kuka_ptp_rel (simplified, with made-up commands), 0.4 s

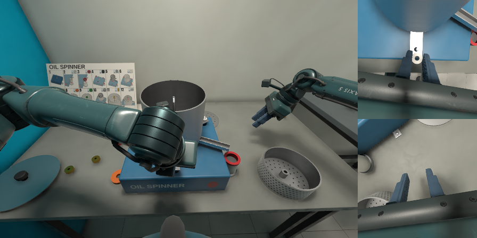R joints 94 57 -101 72 -62 69 -60, 563 -332 114, 16 43 -89, 94 -35 0, 34. L joints 94 18 -87 130 -111 96 101, 349 3 164, 45 -8 -89, -17 -99 0, 21. Torso joints 263. Base. Head -2 38. Camera 116 -3 484, 79 -3 -62, -3 -100 0

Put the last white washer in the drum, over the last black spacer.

L: PTP_REL {A1 -0.62, A2 0.44, A3 -0.81, A4 -2.01, A5 -1.28, A6 -1.29, A7 -2.16}
L: GRIP(12.6)
